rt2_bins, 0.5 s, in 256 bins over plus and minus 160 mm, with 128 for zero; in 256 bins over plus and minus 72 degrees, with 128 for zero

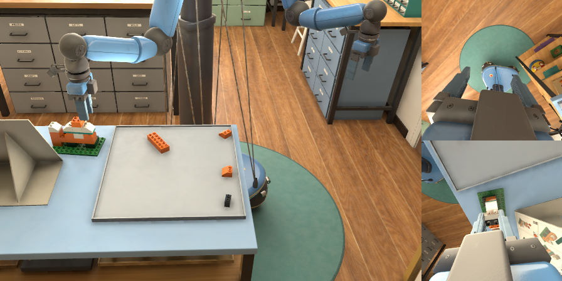R 117 -660 997, 0 0 -100, 69 -72 0, 30. L 551 217 1024, 0 0 -100, 0 -100 0, 94. Base. Camera 1158 -1092 1698, -58 55 -60, 67 74 2

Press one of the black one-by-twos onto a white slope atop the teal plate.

0 128 128 116 128 128 128 199 128 128 128 128 128 128 0 128 128 128
